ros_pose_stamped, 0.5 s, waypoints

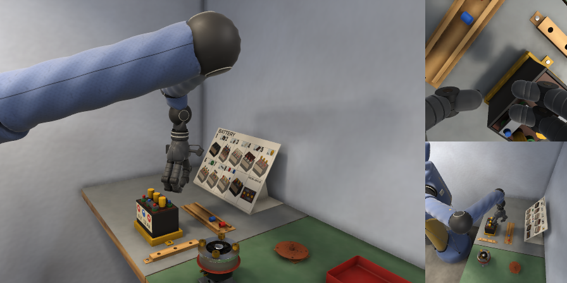R 687 -294 142, -3 1 -100, -94 -34 2, 31, tips 0 -28 159, 15 27 160, -15 26 160. Base. Camera -54 -1042 558, 76 61 -23, 63 -78 1
pose: {position: {x: 0.6866, y: -0.2945, z: 0.1420}, orientation: {x: 0.818, y: -0.575, z: -0.015, w: 0.002}}
gripper: {position: 0.0314}
thumb: {thumb_x: 0.0000, thumb_y: -0.0275, thumb_z: 0.1587}
index: {index_x: 0.0152, index_y: 0.0265, index_z: 0.1604}
middle: {middle_x: -0.0152, middle_y: 0.0262, middle_z: 0.1601}
base: {forward: 0.0000, left: 0.0000, turn_left: 0.000}

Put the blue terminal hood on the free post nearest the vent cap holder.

pose: {position: {x: 0.7188, y: -0.3267, z: 0.1128}, orientation: {x: 0.498, y: -0.867, z: -0.003, w: 0.006}}
gripper: {position: 0.0320}
thumb: {thumb_x: 0.0000, thumb_y: -0.0279, thumb_z: 0.1589}
index: {index_x: 0.0152, index_y: 0.0269, index_z: 0.1606}
middle: {middle_x: -0.0152, middle_y: 0.0265, middle_z: 0.1603}
